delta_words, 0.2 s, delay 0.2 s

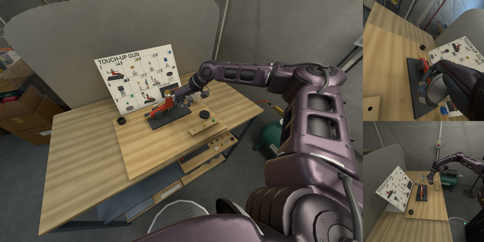R 3 389 409, 0 100 0, -98 0 18, 5, tips 14 26 91, 16 50 92, 5 38 53, -9 36 47, -18 35 43. Base. Camera 1380, 0 77 64, 100 0 0

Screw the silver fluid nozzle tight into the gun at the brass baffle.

R left 56 up 53 away 54 ccw 16 close 5t500505498i501494497m500500500r500499501l501499501 B500500500
